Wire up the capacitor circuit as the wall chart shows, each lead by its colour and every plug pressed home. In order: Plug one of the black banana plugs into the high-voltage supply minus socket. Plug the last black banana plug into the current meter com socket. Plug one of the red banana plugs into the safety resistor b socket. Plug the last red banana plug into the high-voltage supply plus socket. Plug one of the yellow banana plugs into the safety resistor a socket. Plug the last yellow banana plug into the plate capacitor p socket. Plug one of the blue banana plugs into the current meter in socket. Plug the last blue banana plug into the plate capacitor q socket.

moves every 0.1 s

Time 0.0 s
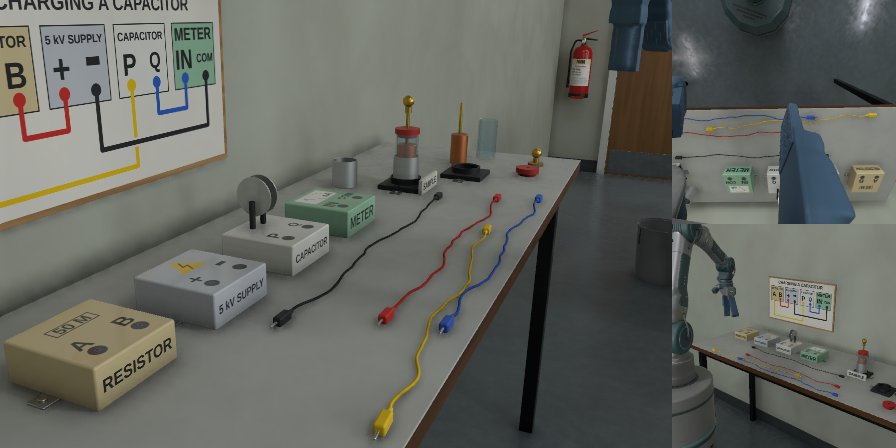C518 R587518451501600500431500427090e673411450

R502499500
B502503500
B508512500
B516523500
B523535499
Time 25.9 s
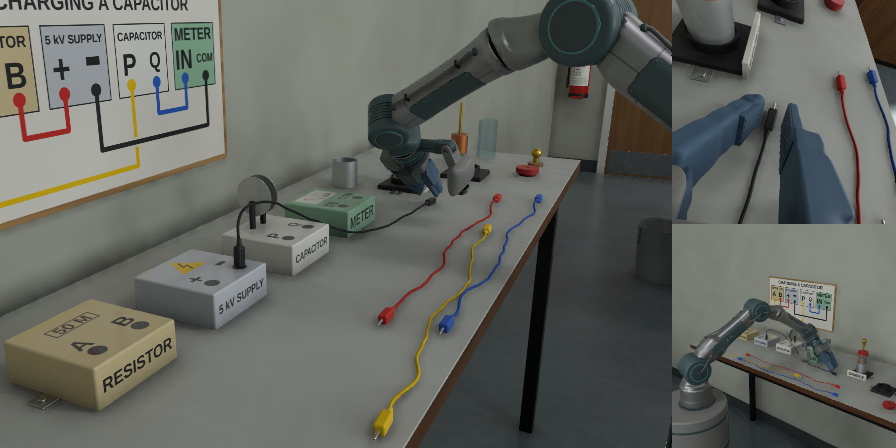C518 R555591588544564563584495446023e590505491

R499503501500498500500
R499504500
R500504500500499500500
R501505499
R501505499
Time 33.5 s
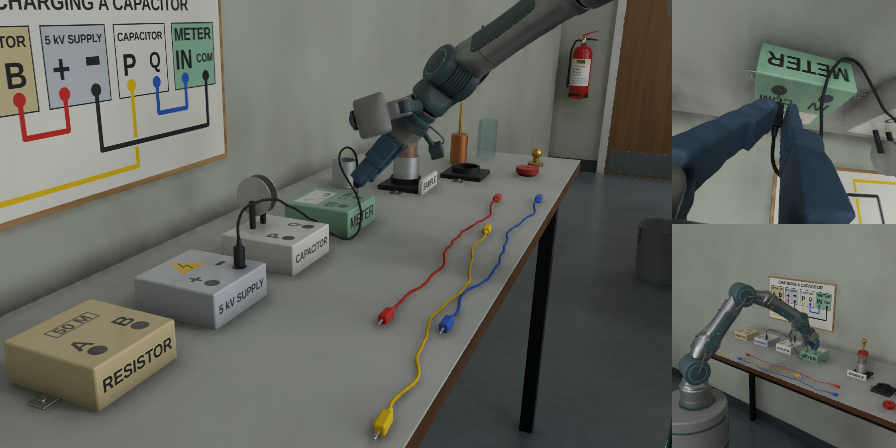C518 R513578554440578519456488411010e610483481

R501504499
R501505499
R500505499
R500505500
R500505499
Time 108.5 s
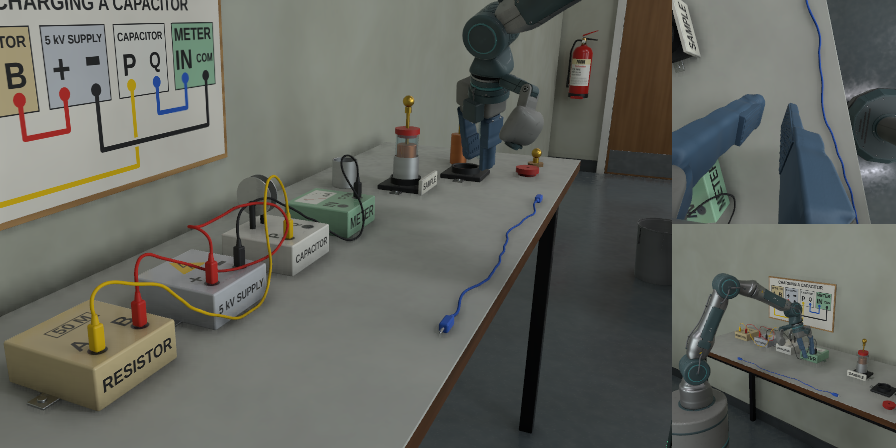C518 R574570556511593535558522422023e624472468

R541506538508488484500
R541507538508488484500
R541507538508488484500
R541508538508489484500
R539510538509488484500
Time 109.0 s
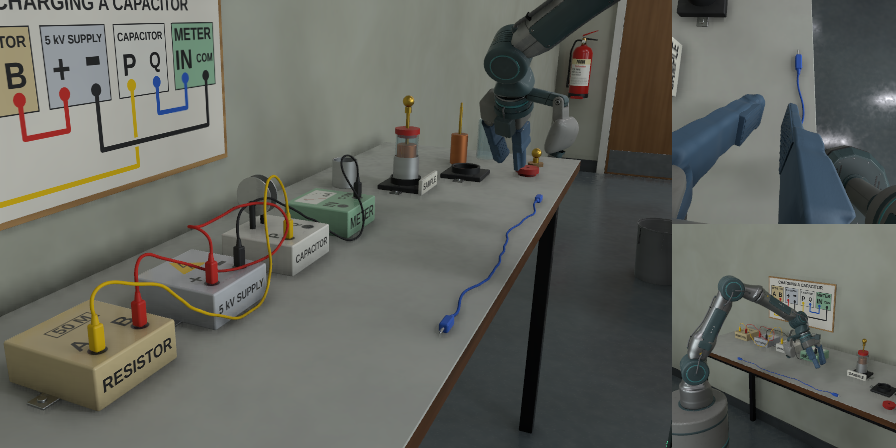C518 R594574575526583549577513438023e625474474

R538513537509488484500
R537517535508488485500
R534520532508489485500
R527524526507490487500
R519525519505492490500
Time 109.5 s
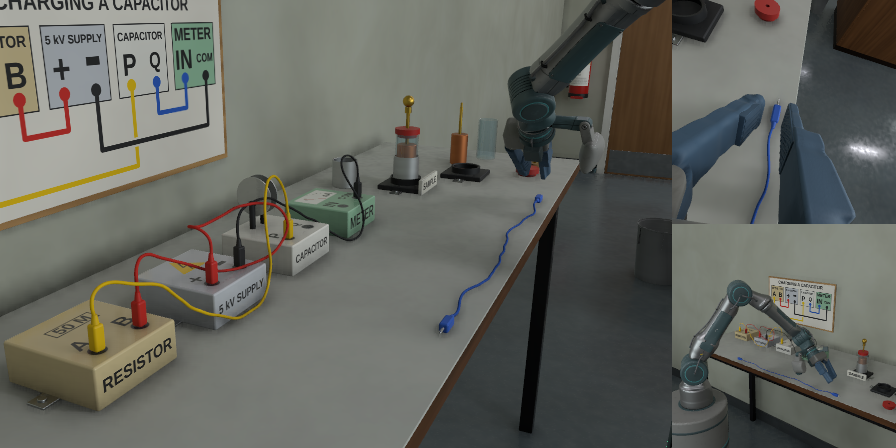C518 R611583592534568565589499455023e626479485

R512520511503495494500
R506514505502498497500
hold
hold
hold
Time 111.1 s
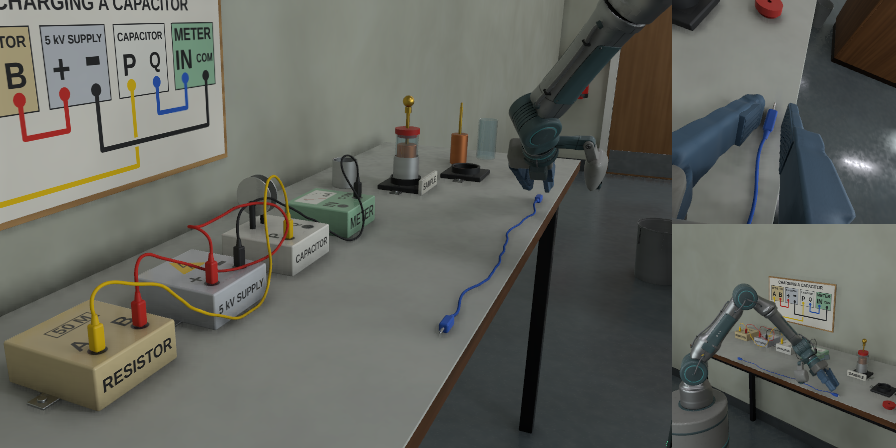C518 R614590595534565568591495459023e624482489

R500502500
R500503500
R499503500500499500500
R499503500
R500503500
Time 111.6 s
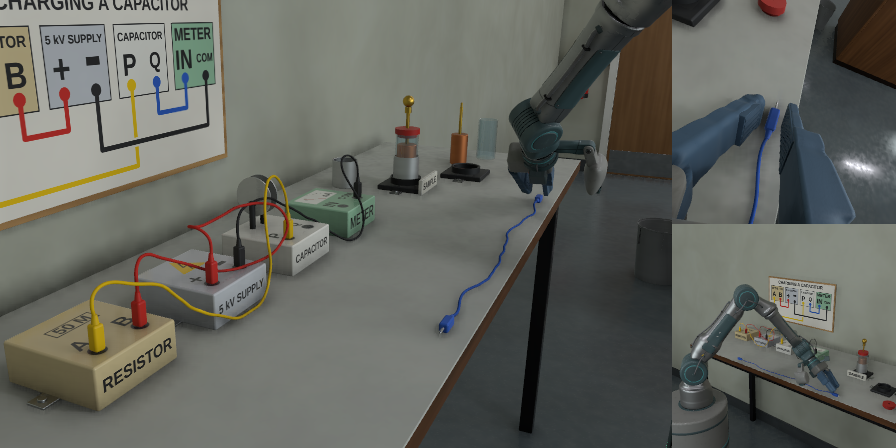C518 R614592595533564569592495460023e624483490

R500504500
R500505499
R500504498
R500503498
R500503499
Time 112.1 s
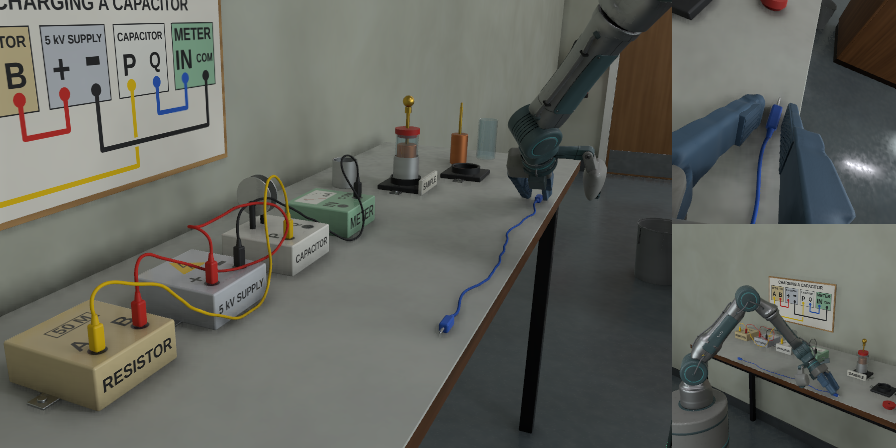C518 R614594595533564569592495460023e623484492

R500503499
R500503499
R500503498
R500504499
R500498499
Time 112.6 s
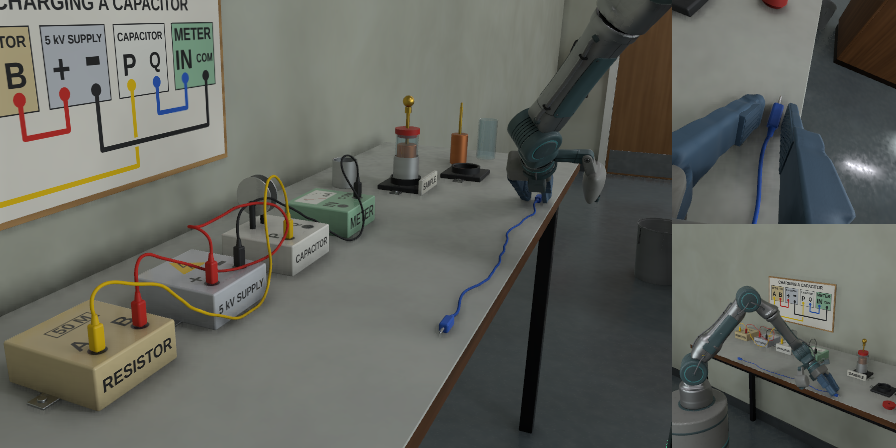C518 R614596596533564569592495460023e623485493

hold
hold
hold
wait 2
R500499498500500500477
hold
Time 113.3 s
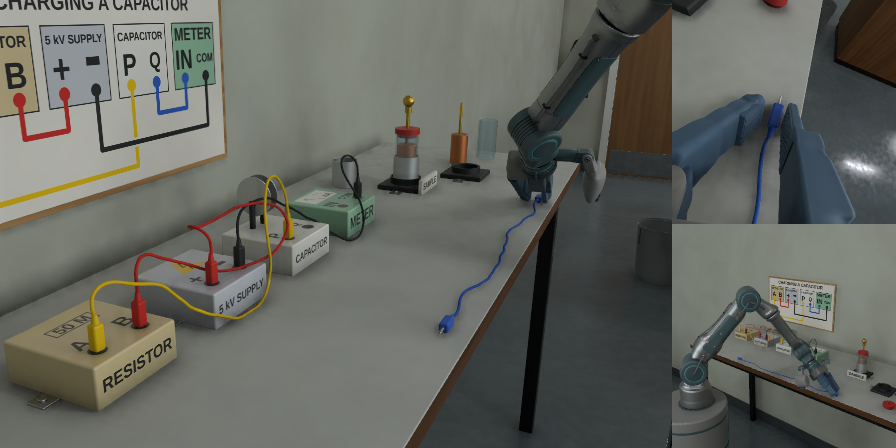C518 R614596596533564569592495461023e623485492

hold
hold
hold
hold
R500496499
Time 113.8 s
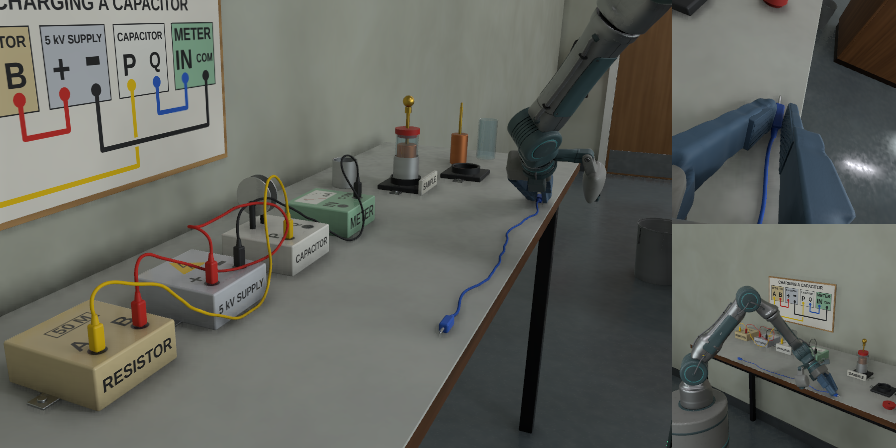C518 R614596595533564569592495461011e623485492

R500492499
R500486499
R500480499
R500479499
hold
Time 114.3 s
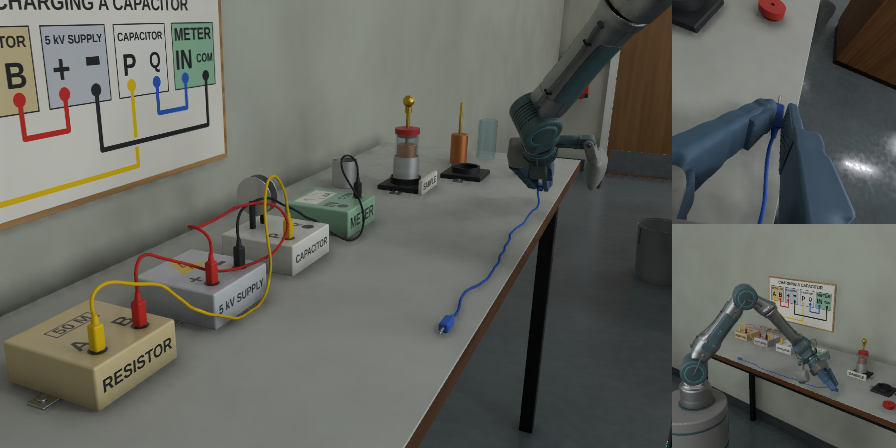C518 R614589596533564569592495461010e625482489

R501495499
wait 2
R500498498
hold
R498494497
R495489496500501502500
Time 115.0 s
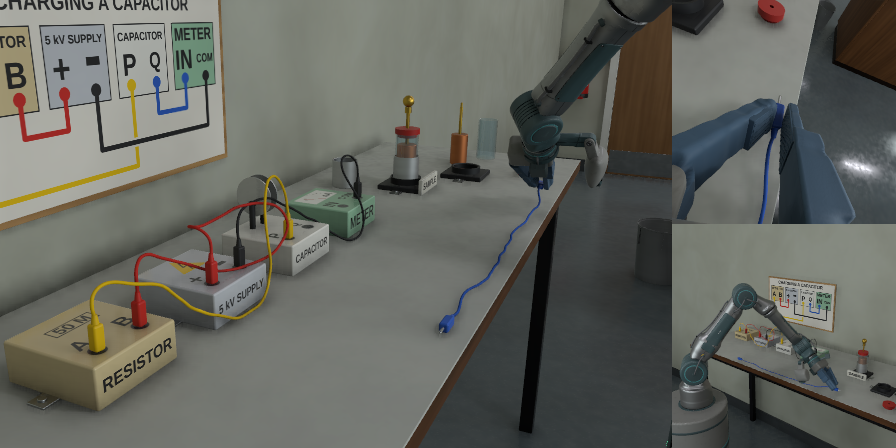C518 R614588595533564569592495461010e625482489

R490482492498504505500
R484477488497507508500
R478476483496510511500
R474479480495511513500
R470483479494512515500
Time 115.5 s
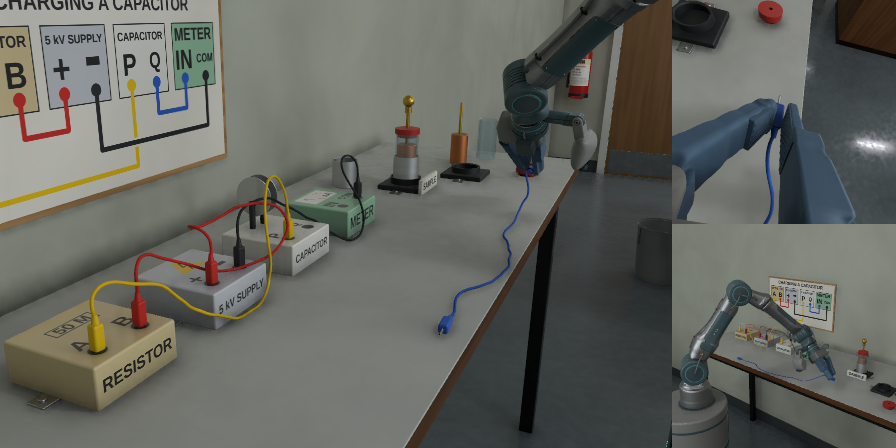C518 R605578589532572562586506449010e625478482

R469485478494512515500
R468487477494512516500
R468488477494512516500
R467489477494513516500
R467490477493513515500
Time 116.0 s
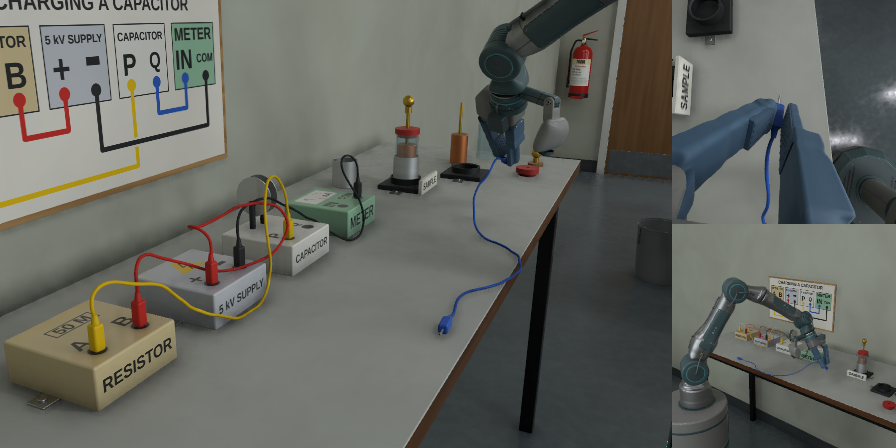C518 R589572579523585548569521431010e624476477

R466491477493512515500
R466491477494512515500
R466492477494512516500
R466492478494512516500
R466492478494513516500
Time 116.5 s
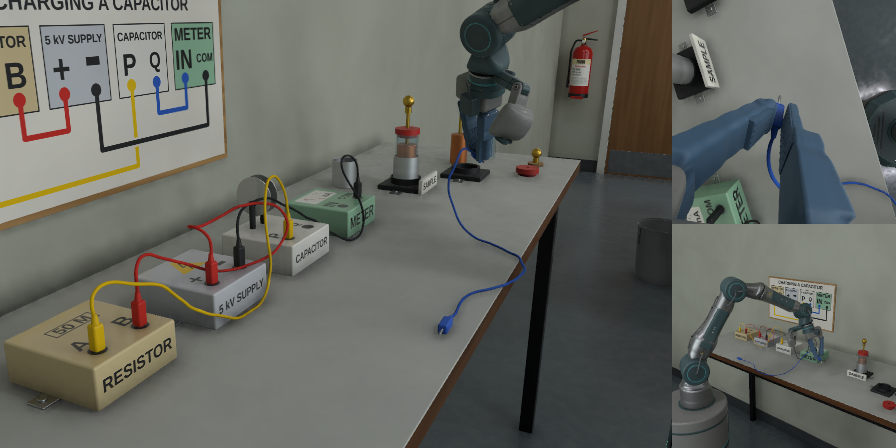C518 R572568568508593535546528416010e622475475

R466493478494513515500
R465493479494512515500
R464494479494512516500
R464494480494512516500
R464495480494512516500
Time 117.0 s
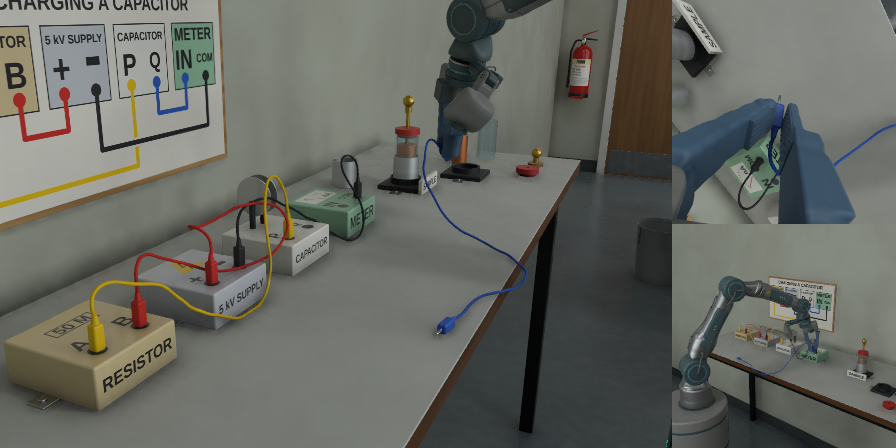C518 R554566558490596526519527406010e620475473

R464495480494512516500
R464496481495513516500
R463497481495513516500
R463498482494512516500
R463499483494512516500
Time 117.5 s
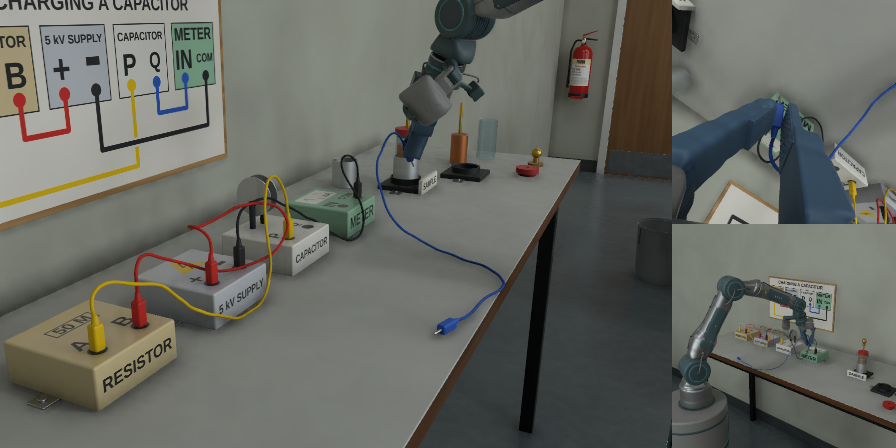C518 R535564548470593521491519402010e618475470

R463501484494512515500
R462503485494512515500
R462506486495512516500
R465510489495512516500
R468515490495512515500
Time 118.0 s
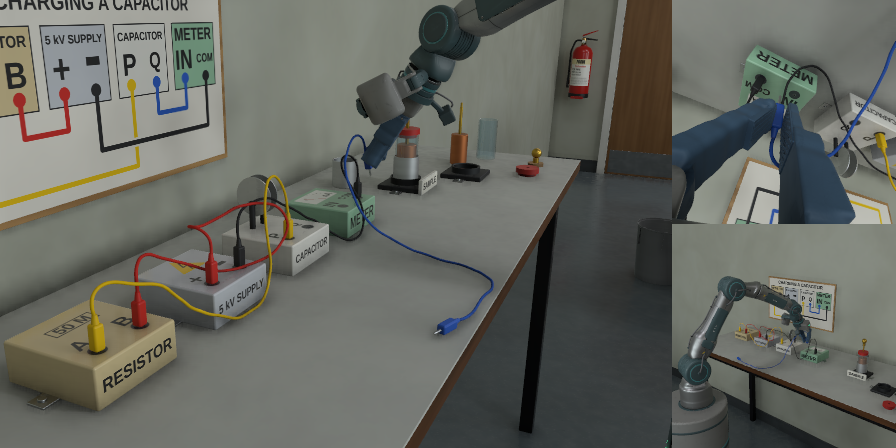C518 R516567541452585521467504406011e614476470

R474519493495510513500
R480521496497508511500
R489517498498504507500
R496512499499502503500
R500505499
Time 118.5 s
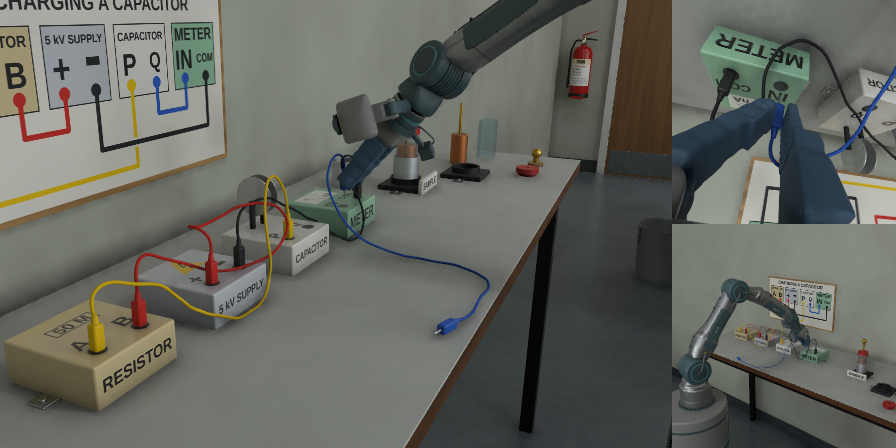C518 R507576540442578522457493410011e609479472

hold
hold
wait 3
R502499501
hold
hold
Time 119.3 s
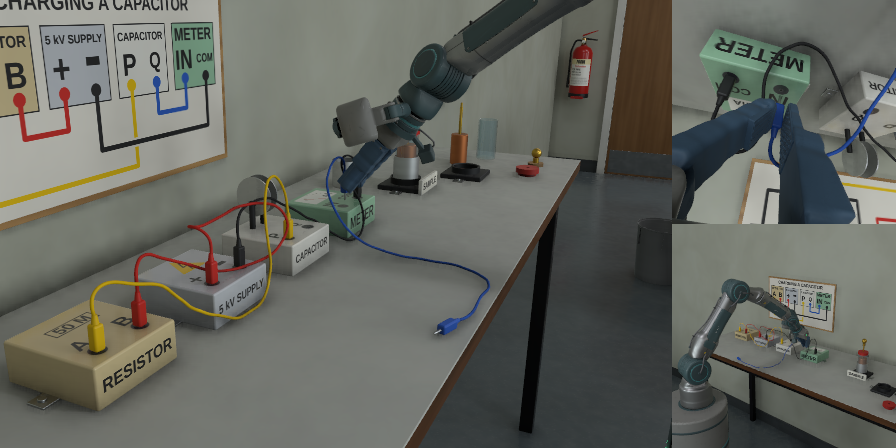C518 R507576540442579522457493410011e609479472

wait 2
R499500500
R498501500
R498503500
R500504500
R501504500
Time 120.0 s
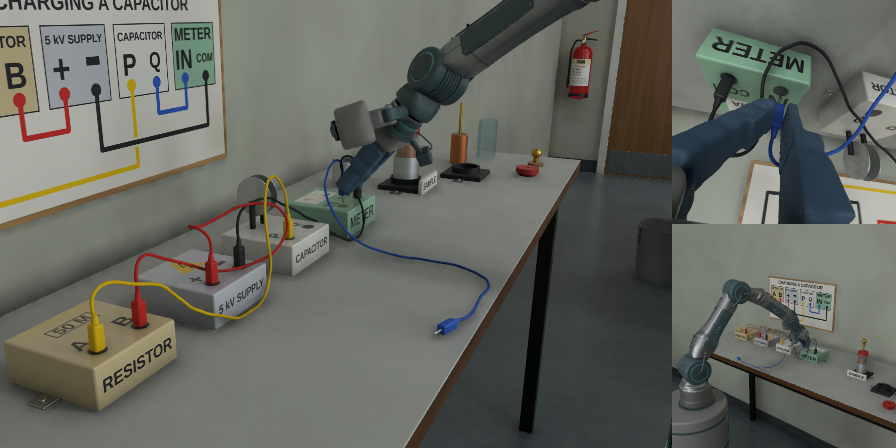C518 R506578540442579522457493410011e608480473

R501504500
R501504499
R501505499
R501505499
R501506500
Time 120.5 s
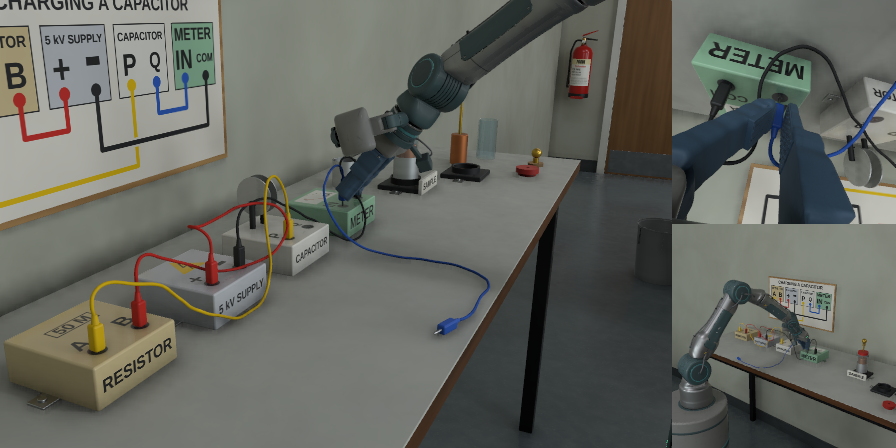C518 R506580540442578523456494410011e607481473

R501507500500500500500
R501508500
R501508499
R501510500
R501512500
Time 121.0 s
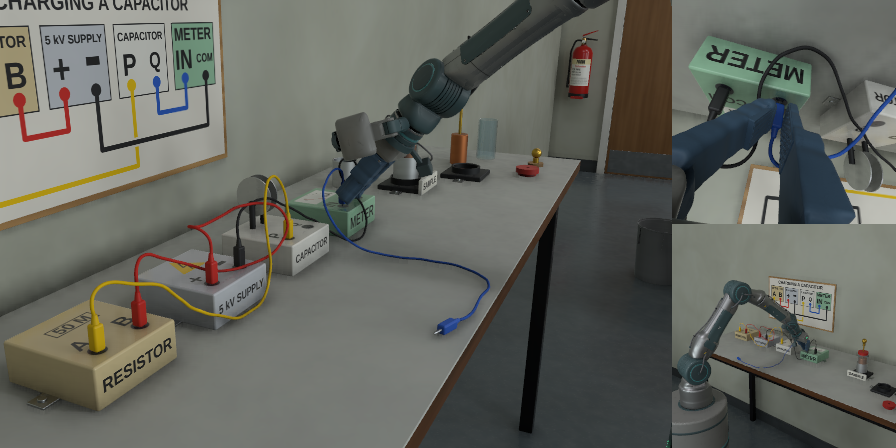C518 R506582540441577523456494410011e607481474

R501513500
R501512500
R501514499
R501516499
R500500500499500499500
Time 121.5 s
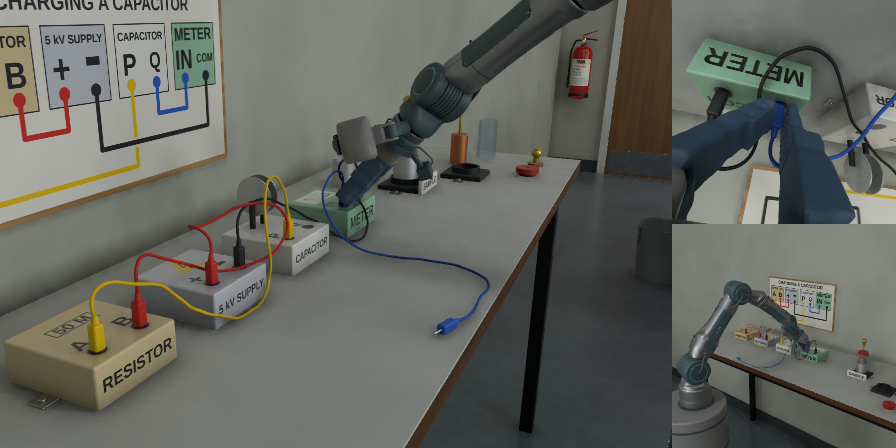C518 R507583540440577524456494410011e606482474

hold
hold
hold
hold
hold
R501498500500500499500
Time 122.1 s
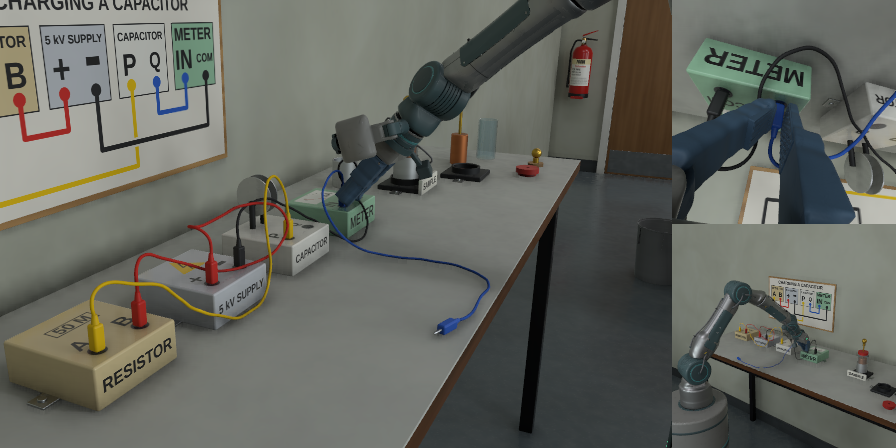C518 R506583540441577523456493410011e607482474

R501497499
R501496499
R501496499500500500500
hold
hold
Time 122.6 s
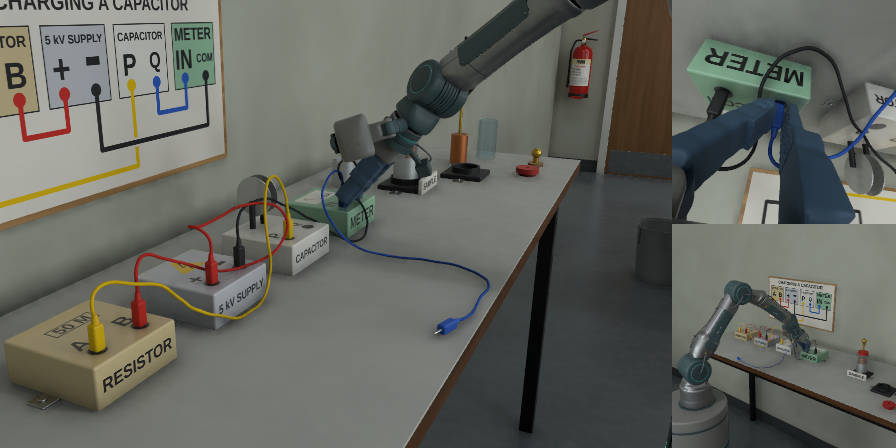C518 R506583540442579523456494410011e607482474

R501498499
R501500499500500501512
hold
hold
hold
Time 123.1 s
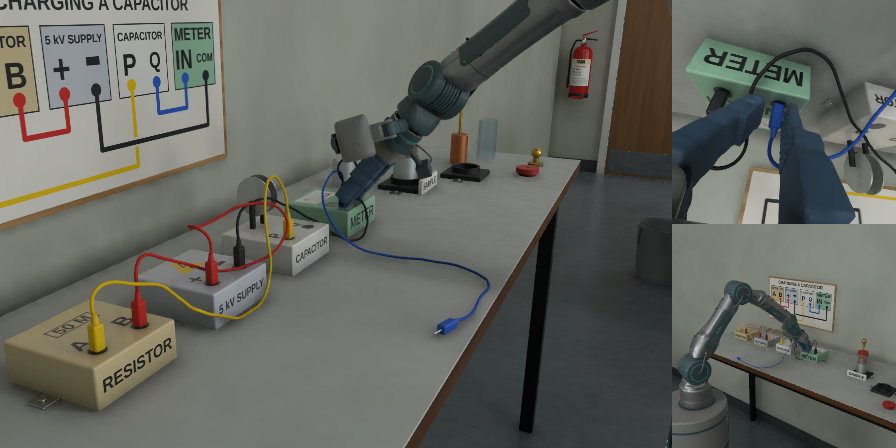C518 R506583540442578523456493410023e607482474

hold
R502498499
R503496498
R506490495
R510484493
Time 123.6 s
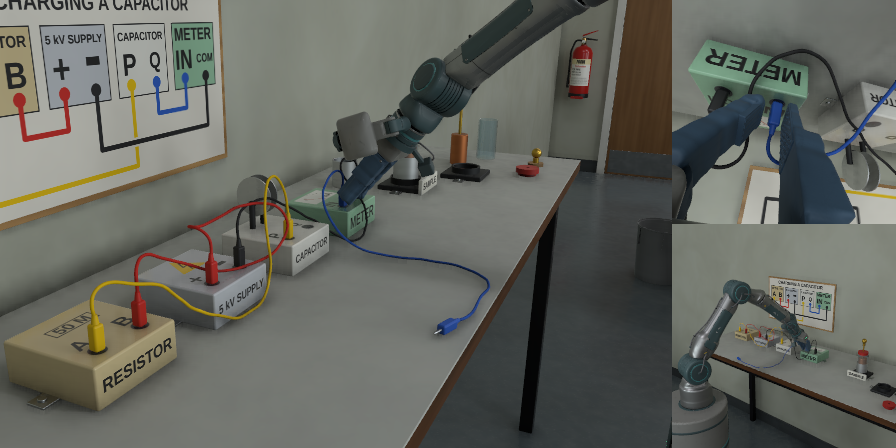C518 R508581539442578523456493410023e608481473

R516477489499501499500
R521473487497502499500
R522473482493505499500
R521477479490508498500
R518483475487510497500
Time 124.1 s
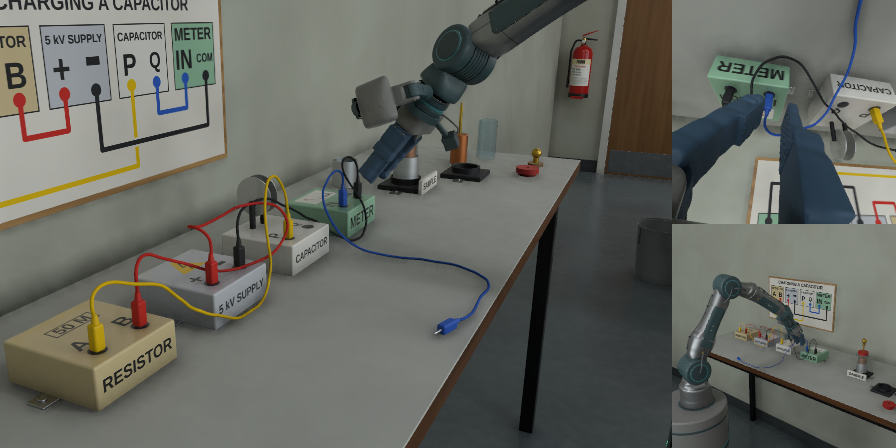C518 R517569531445581519449485415023e617473465

R516487474486511496500
R514491472484512496500
R513494470484512496500
R512496468484512496500
R511498468484512497500
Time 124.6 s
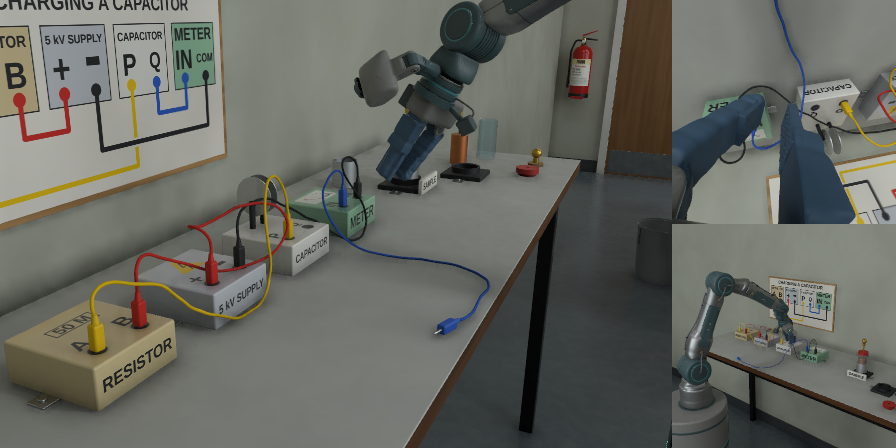C518 R524566516453588507431469434023e623470459

R510498468484512497500
R509500468484512497500
R509500468485512496500
R508501468485512496500
R508501467484512497500
